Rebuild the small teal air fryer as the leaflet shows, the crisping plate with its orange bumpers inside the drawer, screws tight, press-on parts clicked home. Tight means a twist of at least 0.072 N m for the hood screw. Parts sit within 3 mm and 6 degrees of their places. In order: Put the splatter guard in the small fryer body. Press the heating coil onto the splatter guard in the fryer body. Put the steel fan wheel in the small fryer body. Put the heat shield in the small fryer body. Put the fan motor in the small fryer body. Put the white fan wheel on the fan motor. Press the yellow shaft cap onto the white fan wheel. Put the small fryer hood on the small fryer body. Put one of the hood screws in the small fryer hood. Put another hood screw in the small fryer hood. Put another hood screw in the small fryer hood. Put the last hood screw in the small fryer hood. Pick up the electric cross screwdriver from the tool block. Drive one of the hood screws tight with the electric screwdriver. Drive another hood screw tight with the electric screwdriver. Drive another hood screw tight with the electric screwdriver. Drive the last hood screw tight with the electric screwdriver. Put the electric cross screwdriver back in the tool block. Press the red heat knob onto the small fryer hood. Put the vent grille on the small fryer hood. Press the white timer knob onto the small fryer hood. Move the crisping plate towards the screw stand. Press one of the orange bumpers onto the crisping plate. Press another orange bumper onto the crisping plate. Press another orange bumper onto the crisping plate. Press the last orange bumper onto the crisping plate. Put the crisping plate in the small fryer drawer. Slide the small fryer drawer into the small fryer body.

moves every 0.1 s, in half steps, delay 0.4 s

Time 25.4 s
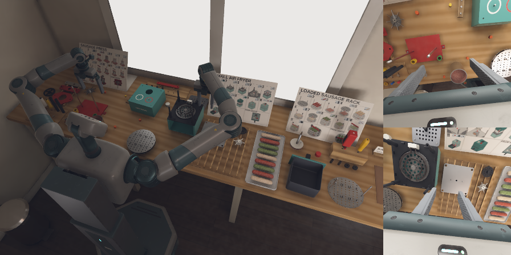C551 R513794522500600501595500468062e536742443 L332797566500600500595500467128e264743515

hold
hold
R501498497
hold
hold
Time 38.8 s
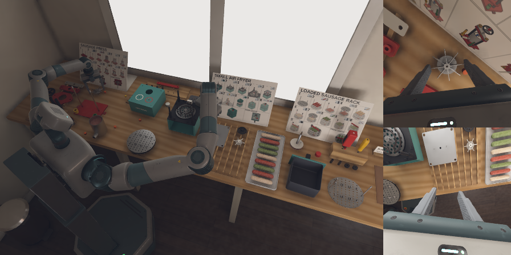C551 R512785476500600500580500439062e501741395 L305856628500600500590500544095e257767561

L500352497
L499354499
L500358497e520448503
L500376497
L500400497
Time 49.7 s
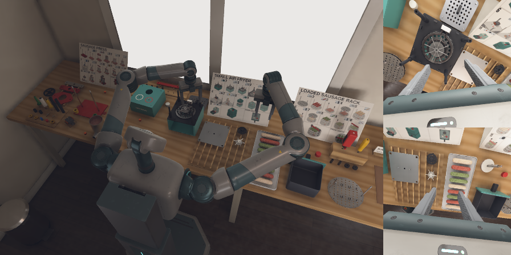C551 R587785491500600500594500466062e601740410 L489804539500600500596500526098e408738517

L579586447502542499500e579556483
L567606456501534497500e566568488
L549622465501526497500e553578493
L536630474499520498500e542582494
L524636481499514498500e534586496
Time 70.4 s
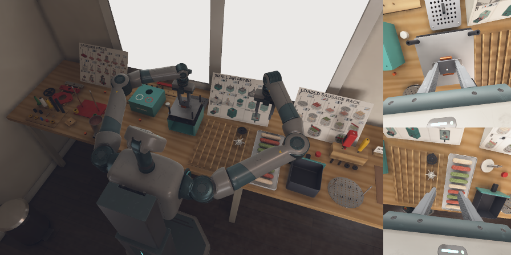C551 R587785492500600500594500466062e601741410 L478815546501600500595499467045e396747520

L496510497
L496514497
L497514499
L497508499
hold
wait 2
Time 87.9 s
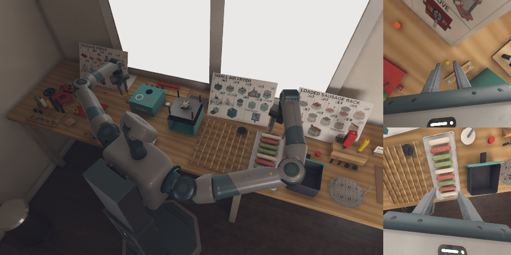C551 R601785461500600500580500440062e590741379 L361852615500600499586500551034e331767537

L503496497
L503494497
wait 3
L500516497
L501534499
L501546499
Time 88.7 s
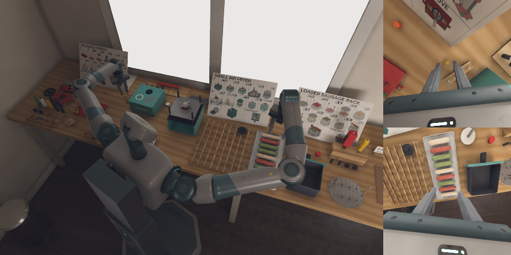C551 R601785461500600500580500440062e590741379 L362852615500600500586500551034e331767537

L500544497
L500528497
hold
L500502497503500500500
L500498497503500500466
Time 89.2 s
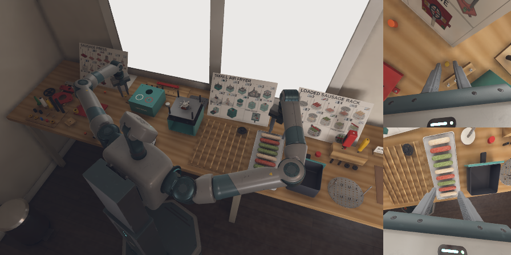C551 R601785461500600500580500440062e590741379 L362858615500600500586500551034e332768537

hold
L500496497500500500500
hold
hold
hold
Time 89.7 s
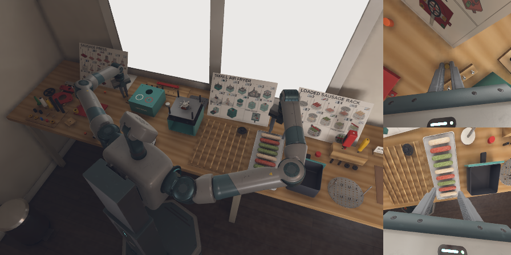C551 R601785461500600500580500440062e590741379 L362861615500600501586500551013e332770537

L501472499
L501444499
L504410496
L511392489
L535392476500504500500e491466492
L562404460499506501500
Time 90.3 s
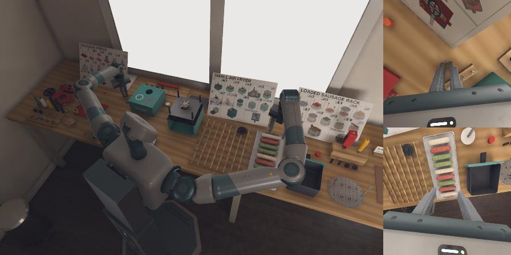C551 R601785461500600500580500440062e590741379 L362860615500600500586500551012e332770537

L586420447499508501500
L600430439499508501500
L606440436499508499500
L609446433499510499500
L611450430499510499500
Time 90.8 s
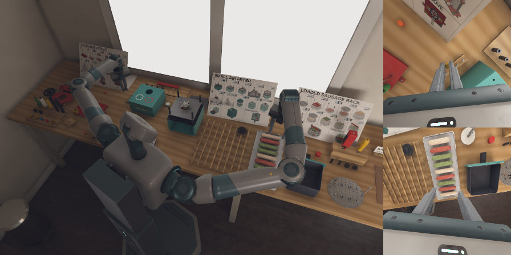C551 R601785461500600500580500440062e590741379 L367841612500600501587499550012e329764535

L614452430499510499500e535476521
L614456430499510499500
L614458430499510499500
L614460430499510499500
L614460430499510499500
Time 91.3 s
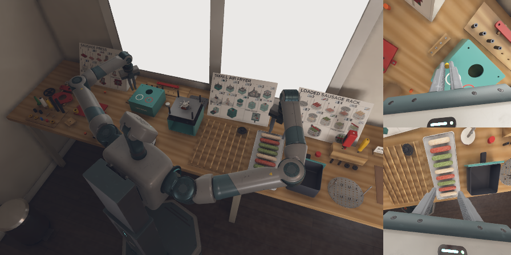C551 R601785461500600500580500440062e590741379 L388828599500600501590500544012e330761536

L614462430500510500500
L614464430500510500500e572472532
L614466430500510500500e576468531
L614466430499510499500e585468531
L614468428499510499500e588470528
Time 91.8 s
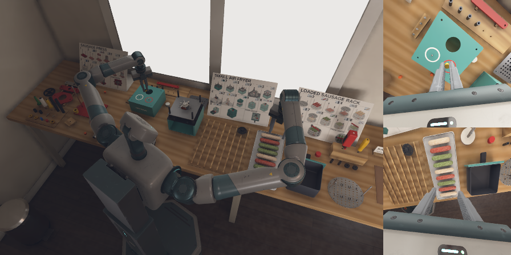C551 R601785461500600500580500440062e589741379 L412820585500600501593500538012e339756541

L616468429499510499500e595472527
L616470429499510499500e598474524
L616470429499510499500e603474521
L616472429500510497500e608472517
L616474429501510499500e612472512
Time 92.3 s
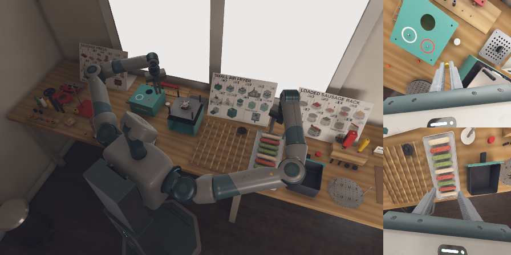C551 R601785461500600500580500440062e590741379 L436813571500600501595500531012e354750547

L614478430501510499500e615472507
L609482433500508500500
L588492446499506499500
L562500460499506499500
L532504479
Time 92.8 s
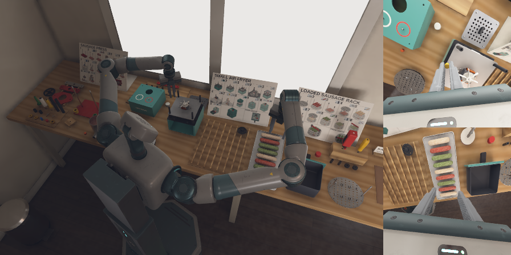C551 R601785461500600500580500440062e590741379 L461807557500600501597500524012e375743551

L513502490
hold
hold
hold
hold
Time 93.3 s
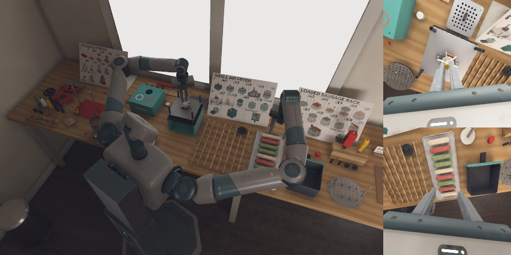C551 R601785460500600500580500440062e590741379 L478806546500600501598500519012e393741551

hold
L494500500
hold
L494500500
hold
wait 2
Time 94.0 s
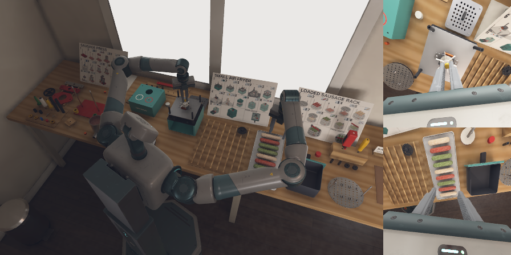C551 R601785460500600500580500440062e590741379 L479806546500600501598500519012e393741551

L499500499
L497504497
L497510497500498500500
L497512497
L497514497
L497514497
L497514497
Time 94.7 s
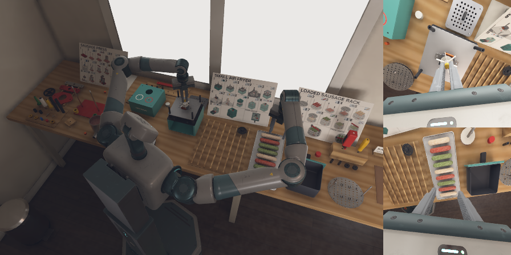C551 R601785460500600500580500440062e590741379 L478806546500600501598500519012e393741551

L496512499
L496512499
L497512500
L499514499
L499514499
